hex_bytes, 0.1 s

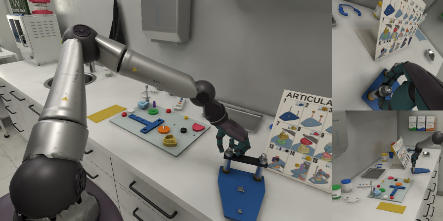R 211 439 526, -2 100 0, 99 2 -14, 34, tips 16 22 124, 24 71 125, 6 72 125, -10 41 60, -22 40 55. Base. Camera 549, 0 48 88, 100 1 0

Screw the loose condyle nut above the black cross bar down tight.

8037F87FF8067F3646A28800800800800800800800800800800800800803802812800800800
